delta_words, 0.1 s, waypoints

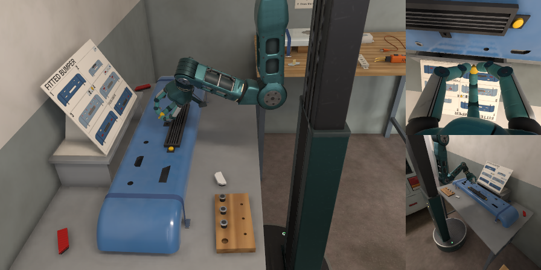R -176 626 1072, -60 78 15, -49 -21 -85, 12, tips 0 -14 152, 14 8 152, -12 7 152. Base. Camera 845, -3 56 83, 100 6 0

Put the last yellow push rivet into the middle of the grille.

R right 1 up 7 away 15 tipaway 3 ccw 2 tipright 4 close 11t500512494i485491491m516490490 B500500500
